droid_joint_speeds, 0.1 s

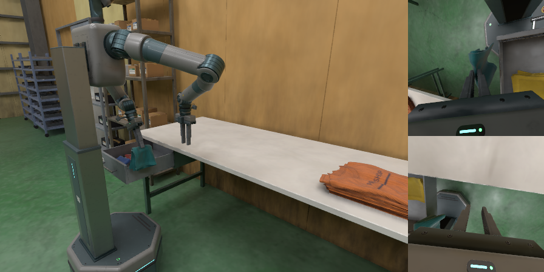R joints 64 62 -113 128 -131 65 78, 354 -323 903, 0 0 -100, 0 -100 0, 34. L joints 34 14 -107 124 18 -76 115, 179 -113 868, 0 -43 -90, 0 90 -43, 10. Torso joints 921. Base. Camera -511 -1357 1356, 67 68 -30, 71 -70 -1

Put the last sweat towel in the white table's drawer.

[0.00, 0.00, 0.00, 0.01, 0.00, 0.01, 0.00, 0.73, -0.10, 0.23, -0.10, -0.28, -0.22, 0.57, -0.08, 0.95, -0.002, 0.000, 0.000, 0.00]
